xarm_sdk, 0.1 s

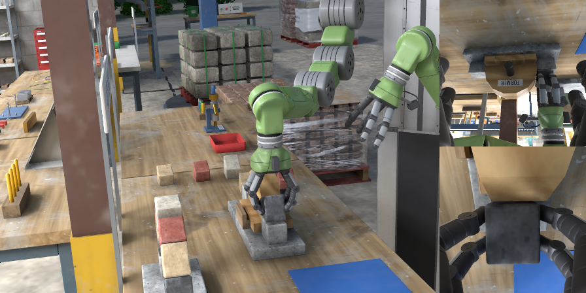R 637 -146 112, 0 0 -100, -69 72 0, 44, tips 18 -30 146, 18 30 146, -18 30 146, -18 -30 146. L 401 -12 249, 31 -43 -85, 81 59 0, 126, tips 19 74 147, 18 -74 147, -18 -75 147, -18 74 147. Base. Camera 1828 535 652, -79 -55 -27, -55 83 -6
right.set_servo_cartesian([637.4, -145.9, 112.2, 179.8, -0.1, -136.4])
right.set_gripper_position(296)
right.move_thumb(18.4, -29.9, 146.0)
right.move_index(18.4, 30.0, 146.1)
right.move_middle(-18.4, 29.9, 146.0)
right.move_ring(-18.4, -30.0, 146.0)
left.set_servo_cartesian([401.2, -11.8, 248.8, 179.9, 31.9, 126.1])
left.set_gripper_position(850)
left.move_thumb(18.7, 74.3, 146.5)
left.move_index(18.4, -74.2, 146.9)
left.move_middle(-18.4, -74.6, 146.9)
left.move_ring(-18.4, 74.0, 146.9)
base.move(0.0, 0.0, 0.0)

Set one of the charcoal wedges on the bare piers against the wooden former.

right.set_servo_cartesian([637.3, -146.0, 111.9, 179.9, -0.2, -136.4])
right.set_gripper_position(198)
right.move_thumb(18.4, -20.3, 143.5)
right.move_index(18.4, 15.0, 142.1)
right.move_middle(-18.4, 15.9, 142.5)
right.move_ring(-18.4, -16.0, 142.5)
left.set_servo_cartesian([401.0, -11.6, 248.9, 179.9, 31.9, 126.1])
left.move_thumb(18.7, 75.2, 146.6)
left.move_index(18.4, -73.8, 147.1)
left.move_middle(-18.4, -74.5, 146.9)
left.move_ring(-18.4, 73.6, 147.0)
base.move(0.1, 0.0, 0.0)
